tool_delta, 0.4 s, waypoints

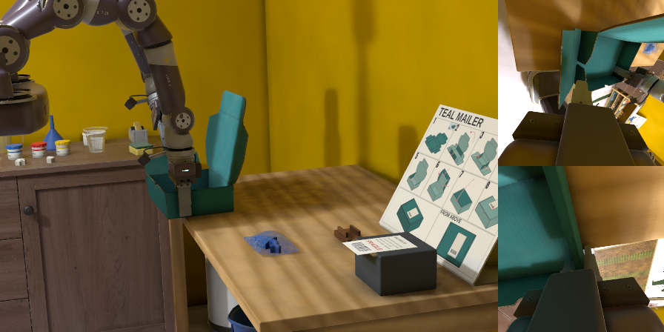R -178 523 1940, 1 100 0, 28 0 -96, 15. L -239 419 2236, 17 81 -56, 23 -59 -78, 0. Base. Camera 1322, -1 21 98, 100 4 0

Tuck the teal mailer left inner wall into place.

R500500500500500500499 L481417482505500500501 B500500500
